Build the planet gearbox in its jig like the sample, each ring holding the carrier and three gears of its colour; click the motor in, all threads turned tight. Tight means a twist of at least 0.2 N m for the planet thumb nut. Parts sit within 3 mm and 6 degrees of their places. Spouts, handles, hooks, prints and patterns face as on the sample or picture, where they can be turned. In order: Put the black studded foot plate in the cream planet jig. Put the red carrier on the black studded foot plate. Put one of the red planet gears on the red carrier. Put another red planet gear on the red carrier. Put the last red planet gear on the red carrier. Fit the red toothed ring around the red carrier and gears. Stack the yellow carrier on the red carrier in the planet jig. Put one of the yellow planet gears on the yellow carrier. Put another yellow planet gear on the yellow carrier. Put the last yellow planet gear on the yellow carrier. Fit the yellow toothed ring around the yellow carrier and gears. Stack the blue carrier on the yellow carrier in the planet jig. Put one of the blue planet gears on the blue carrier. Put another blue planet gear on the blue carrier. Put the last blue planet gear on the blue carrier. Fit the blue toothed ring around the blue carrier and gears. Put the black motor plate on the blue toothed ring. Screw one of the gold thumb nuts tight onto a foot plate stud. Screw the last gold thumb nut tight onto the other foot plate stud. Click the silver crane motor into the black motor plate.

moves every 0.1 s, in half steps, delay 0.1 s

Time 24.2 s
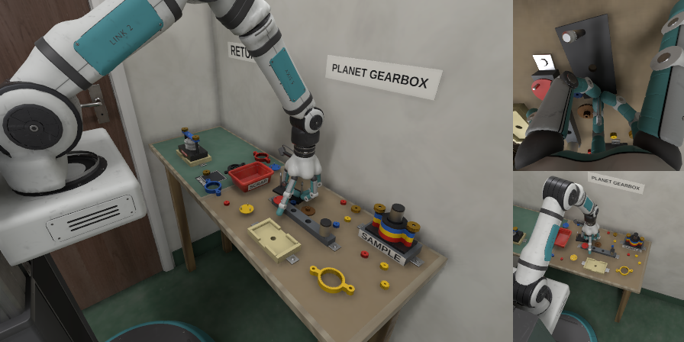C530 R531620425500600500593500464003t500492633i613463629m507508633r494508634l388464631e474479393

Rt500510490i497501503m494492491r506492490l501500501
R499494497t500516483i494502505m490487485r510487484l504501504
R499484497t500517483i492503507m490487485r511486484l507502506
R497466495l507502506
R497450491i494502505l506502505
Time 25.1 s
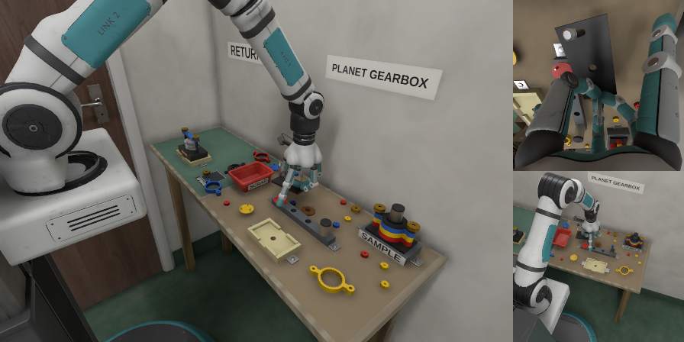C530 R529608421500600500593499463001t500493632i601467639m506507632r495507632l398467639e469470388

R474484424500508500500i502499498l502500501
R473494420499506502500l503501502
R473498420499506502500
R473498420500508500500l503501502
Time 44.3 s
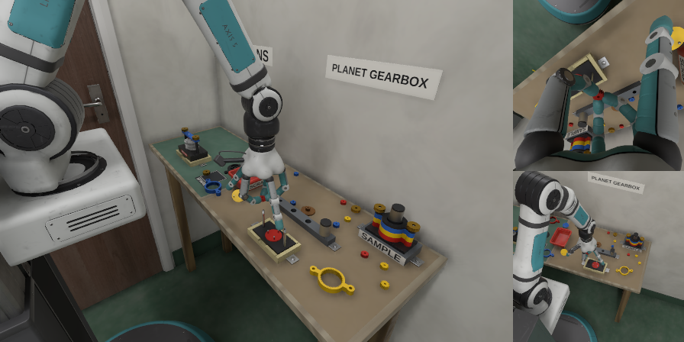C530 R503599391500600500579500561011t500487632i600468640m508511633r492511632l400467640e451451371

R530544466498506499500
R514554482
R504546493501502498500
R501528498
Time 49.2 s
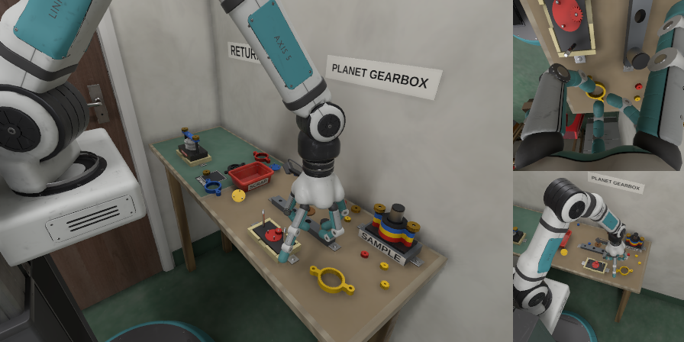C530 R529601366505600494591493460026t500479633i611464631m512517633r488517632l388463630e464458362

R556498445498582487500
R557498447500582487500
R557498447500582487500
R558500445501582485500
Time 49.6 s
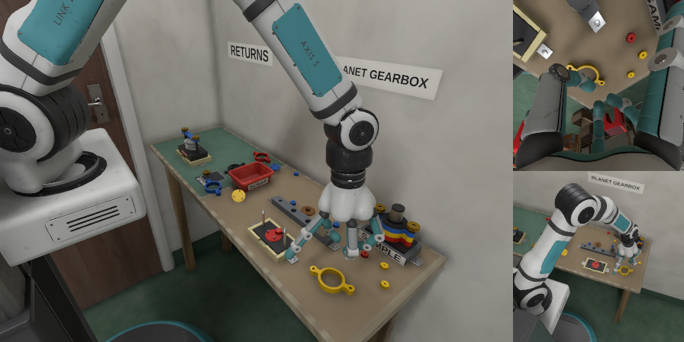C530 R544601352508599490545487411026t500479633i611464631m512517633r488517632l388463630e469463358

R557500447501582484500
R555502446503580484500
R552506450503578484500
R546524454503574484500
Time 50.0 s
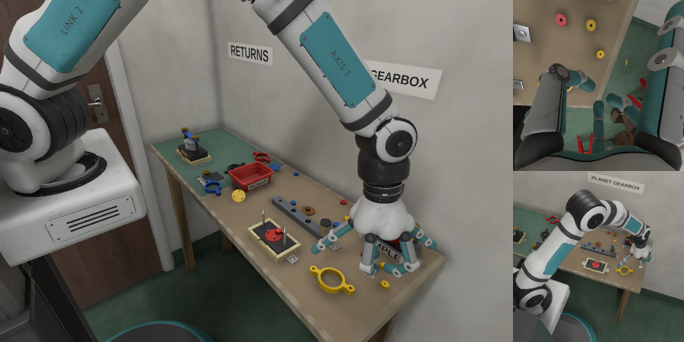C530 R556601341511598486485488402026t500479633i611464631m512517633r488517632l388463630e475468354

R536538466503564484500
R524536478502544488500
R513524487501526492500
R504512495501512496500
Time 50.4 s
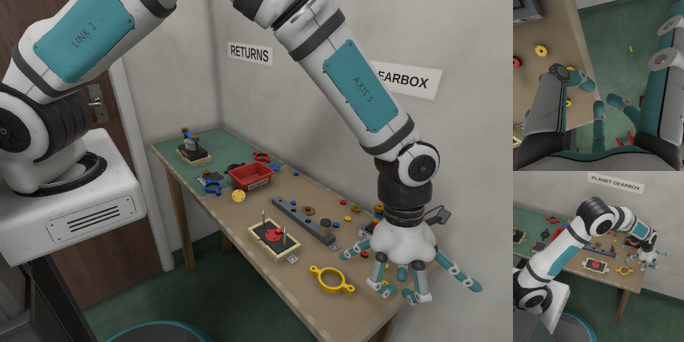C530 R564609334513598483446493416026t500479633i611464631m512517633r488517632l388463630e482476351

hold
hold
hold
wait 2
R497498503
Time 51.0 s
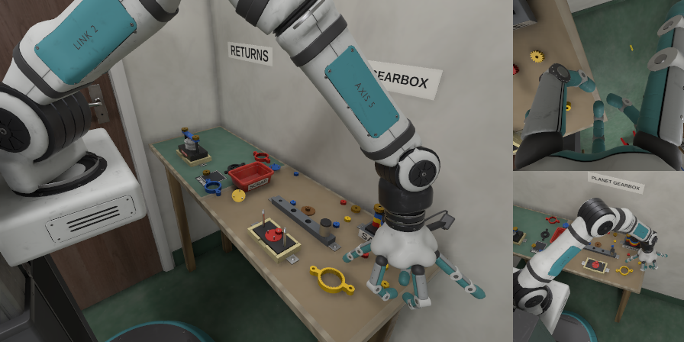C530 R564610334513598483444494418026t500479633i611464631m512517633r488517632l388463630e483477351

hold
hold
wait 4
R503498505
R513498511
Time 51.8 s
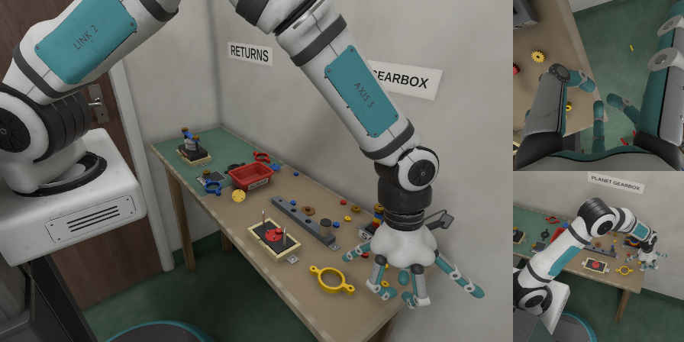C530 R564610334513598483444493418026t500479633i611464631m512517633r488517632l388463630e483477351

R531498523
R544500533
R550508539
R549514537
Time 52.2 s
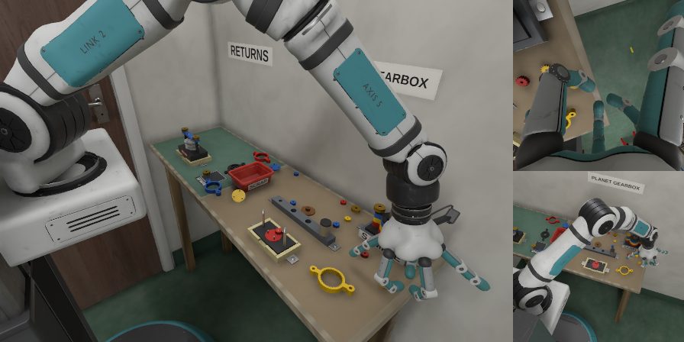C530 R570610339513598483444493418026t500479633i611464631m512517633r488517632l388463630e485481353

R536514526
R518512514
R506512506
R499510502
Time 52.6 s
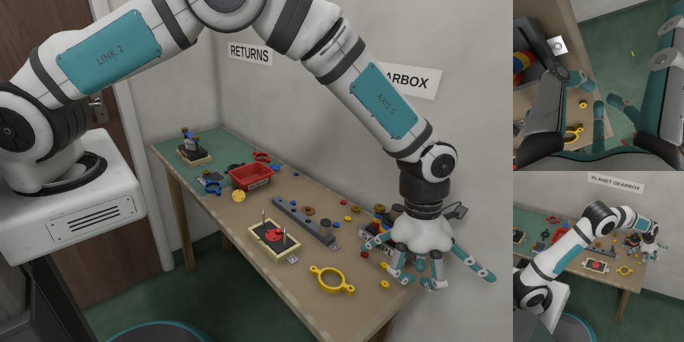C530 R578613345513598483444493418026t500479633i611464631m512517633r488517632l388463630e490489356

R498508499
R498506499
R496502499
R492500498
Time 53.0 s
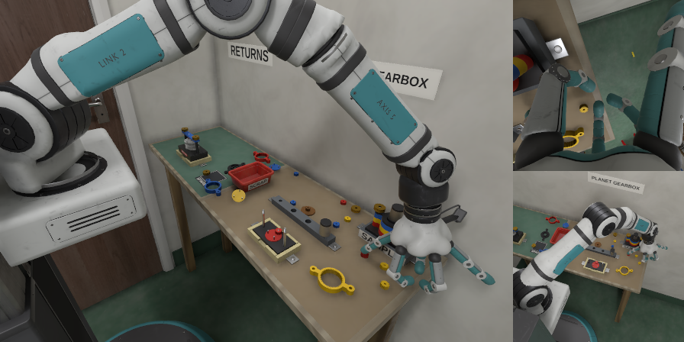C530 R579615345513598483444493418026t500479633i611464631m512517633r488517632l387463629e491490356

R489498496498500499500
R483498494
R479498493l501501501
R477498493
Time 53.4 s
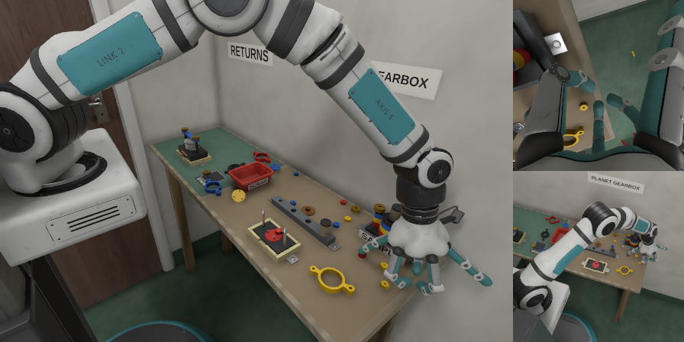C530 R577616344513598483444493418026t500479633i611464631m512517633r488517632l387463628e490489356

R477500493
R480500496
R486498498
R490498497l502501502
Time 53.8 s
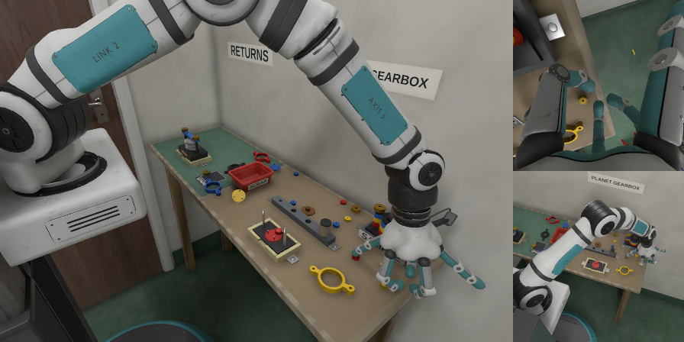C530 R573616343513598483444493418026t500479633i611464631m512517633r488517632l387463628e488486355

hold
R498494499
R500488500l502501502
R499484502
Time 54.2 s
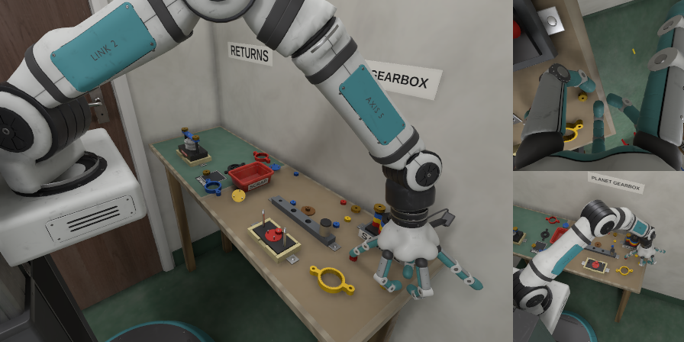C530 R571615342513598483444493418026t500479633i611464631m512517633r488517632l387463629e488485355

R497488501l499500500
hold
hold
hold
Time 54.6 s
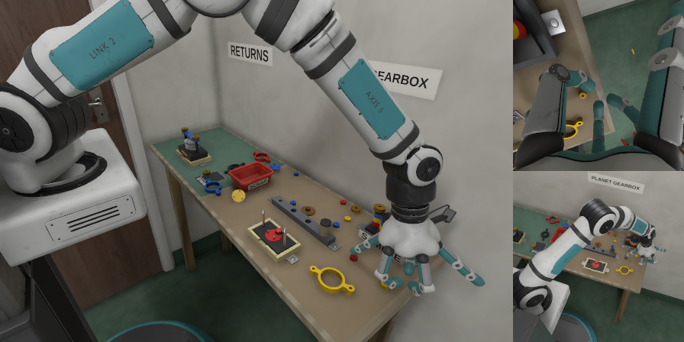C530 R572613343513598483444493418026t500479633i611464631m512517633r488517632l387464629e487484355

R497488501
R495480503502504501500l498499498
R490480511508510502500
R481486521513520506500
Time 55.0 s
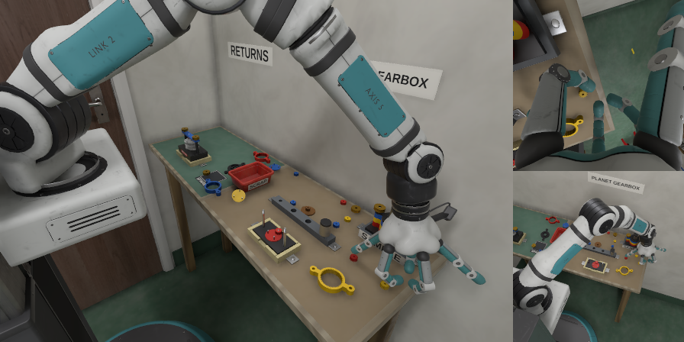C530 R571612343513598483443493418026t500479633i611464631m512517633r488517632l389464631e487483355

R469492538520528511500l500500499
R458496552523534512500
R451498562520530511500
R447498565512520508500
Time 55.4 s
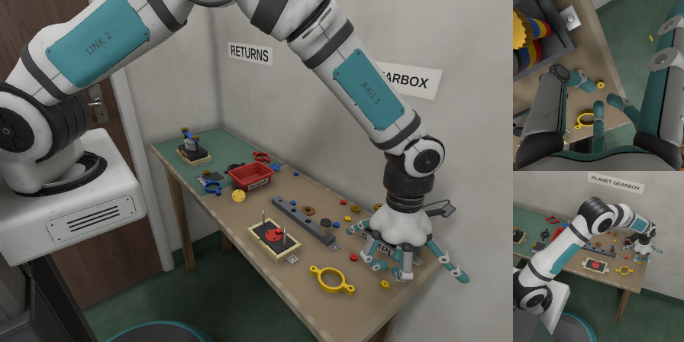C530 R566610349506600492431498428026t500479633i611464631m512517633r488517632l388464630e485481356

R451506560507510504500l500500501
R459512548
R473516531l500500501
R484518518
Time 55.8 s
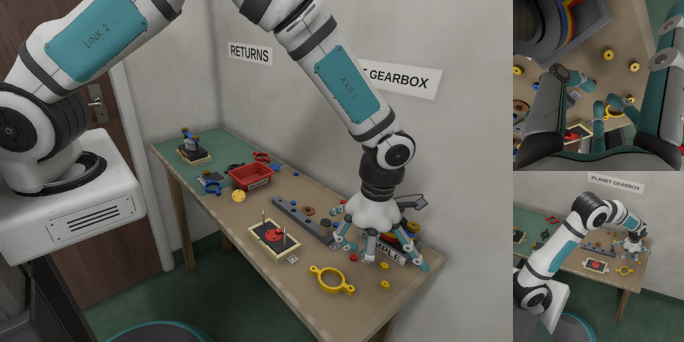C530 R555612363501600500422500437026t500479633i611464631m512517633r488517632l387463629e483477360

R492512506
Rl499500499
hold
Rl498499498
hold
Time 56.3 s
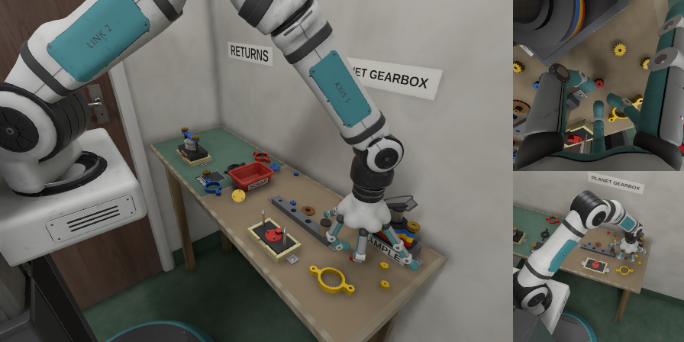C530 R553614366500600500422500437026t500479633i611464630m512517633r488517632l389464631e483478361

hold
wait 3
R498500499
R498508499
R498516499
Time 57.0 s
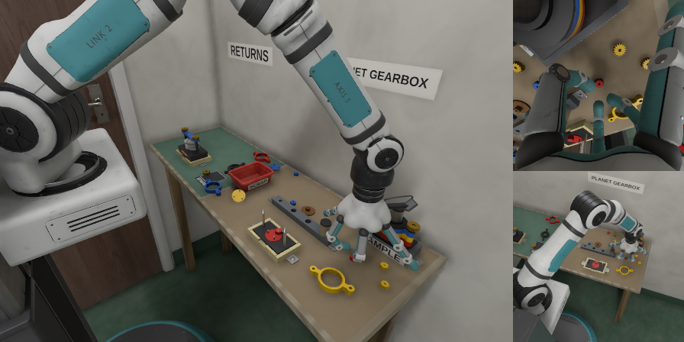C530 R553614366500600500422500437026t500479633i611464630m512517633r488517632l387463629e483478361

R498526499
R498532499
R499526497
R499514497500500500500t500502500i501500499m499498500r501499500
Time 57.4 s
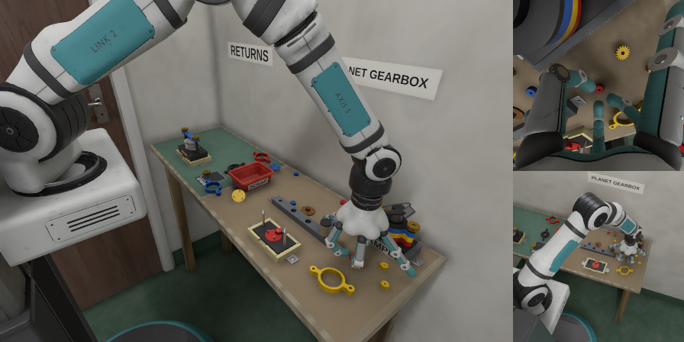C530 R553620366500600500422500437026t500479633i612464630m512517633r488517632l387463629e485481361

R498508499t500505500m497496500r503496500
R498506499t500505500
R498502499t500505500i502499498m497496500r503496500
Rt500505500m497496500r503496500
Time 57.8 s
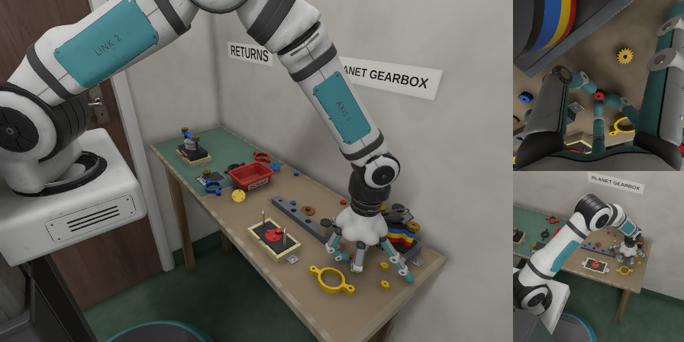C530 R553623365500600500422500437019t500483633i610464631m510514633r490515633l387463629e487483361

Rt500505500m497496500r503496500
Rt500500499m500499500r501498500
Rt500502498i500500499m499498498r501498498l501500501
Rt500505496i497501502m497496496r502496496l504501504
